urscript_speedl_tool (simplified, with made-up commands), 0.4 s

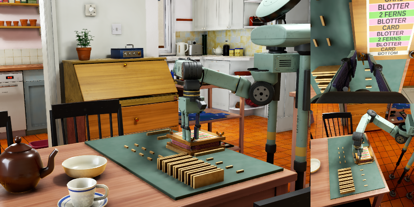R 132 357 1395, -1 100 -1, 89 1 45, 30. Base. Camera 1199, 0 16 99, 100 2 0

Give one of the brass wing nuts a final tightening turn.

speedl(in_tool([0.003, 0.047, -0.077, 0.00, 0.00, -0.17]), a=5)
rq_move(190)
set_base([0.000, 0.000, 0.000])
